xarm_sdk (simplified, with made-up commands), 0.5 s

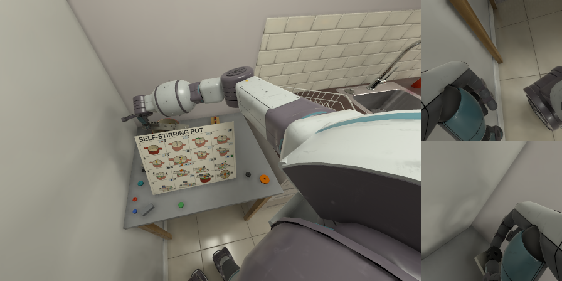R 859 -100 888, 4 1 -100, 100 -8 4, 9, tips 24 37 133, 28 77 135, 9 55 88. L 79 221 561, -45 -1 -89, -89 0 45, 30, tips 21 -33 153, 30 -83 154, 6 -83 155. Base. Head -36 51. Camera 104 -45 1532, 51 -37 -78, -59 -81 0
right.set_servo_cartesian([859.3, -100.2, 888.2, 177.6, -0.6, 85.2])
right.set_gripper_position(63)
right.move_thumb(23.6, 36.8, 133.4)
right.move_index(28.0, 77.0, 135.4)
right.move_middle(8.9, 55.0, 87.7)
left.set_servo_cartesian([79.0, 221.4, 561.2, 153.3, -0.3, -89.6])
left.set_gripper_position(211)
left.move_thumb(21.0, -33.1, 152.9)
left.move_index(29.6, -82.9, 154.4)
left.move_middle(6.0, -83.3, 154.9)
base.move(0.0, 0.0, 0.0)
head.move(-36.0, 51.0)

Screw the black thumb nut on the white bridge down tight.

right.set_servo_cartesian([859.5, -99.7, 887.9, 177.7, -0.6, 85.2])
right.set_gripper_position(96)
right.move_thumb(21.6, 34.5, 132.0)
right.move_index(29.0, 80.9, 134.5)
right.move_middle(9.0, 55.0, 87.3)
left.set_servo_cartesian([79.1, 221.4, 561.1, 153.3, -0.3, -89.6])
left.set_gripper_position(213)
left.move_thumb(21.0, -32.9, 153.0)
left.move_index(29.6, -83.6, 154.6)
left.move_middle(6.0, -83.1, 155.3)
